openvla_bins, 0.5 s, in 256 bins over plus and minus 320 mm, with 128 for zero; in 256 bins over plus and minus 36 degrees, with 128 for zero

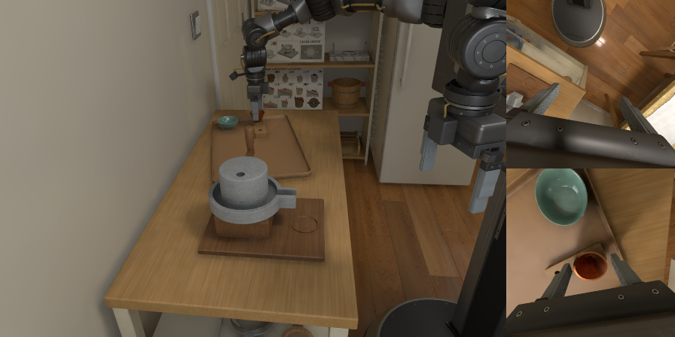R 15 -204 1430, 5 86 50, 16 -50 85, 72. L 303 21 602, 5 86 50, 22 48 -85, 110. Camera 605, -5 -86 -51

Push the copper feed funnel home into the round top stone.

128 128 128 128 128 128 93 128 128 128 128 128 128 255
